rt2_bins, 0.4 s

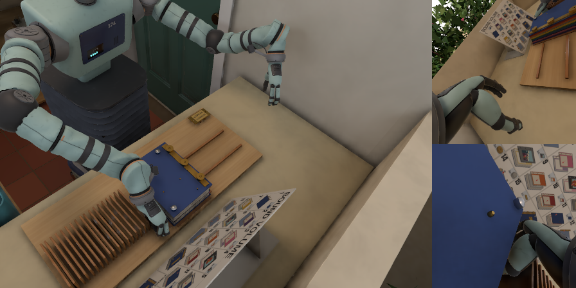R 643 -325 16, -2 -17 -99, 99 -14 0, 15, tips 14 20 91, 14 59 91, 6 37 63. L 667 228 168, 0 0 -100, -73 68 0, 60, tips 13 -3 104, 18 -76 105, 4 -76 105. Base. Camera 913 -549 858, -30 55 -78, 81 58 10

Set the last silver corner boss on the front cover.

0 128 128 128 128 128 128 231 128 131 128 128 124 128 128 128 128 128 128 128 128 128 128 66 128 128 128 128 128 128 128 128 128 128 128 128
